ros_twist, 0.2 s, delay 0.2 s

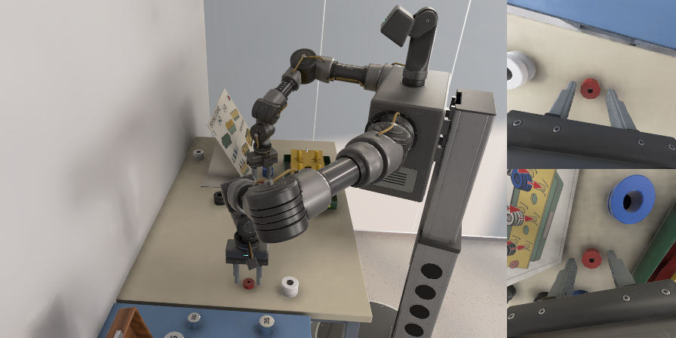R 530 -47 29, 0 0 -100, -63 -77 0, 48. L 347 453 30, 0 0 -100, 94 35 0, 48. Base. Camera -10 1181 838, 37 -79 -49, -90 -43 0

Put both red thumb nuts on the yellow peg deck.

right_twist: {linear: {x: 0.001, y: -0.002, z: -0.001}, angular: {x: 0.00, y: 0.00, z: 0.00}}
right_gripper: {position: 0.048}
left_twist: {linear: {x: 0.000, y: 0.000, z: 0.000}, angular: {x: 0.00, y: 0.00, z: 0.00}}
left_gripper: {position: 0.048}
cmd_vel: {linear: {x: 0.000, y: 0.000}, angular: {z: 0.00}}
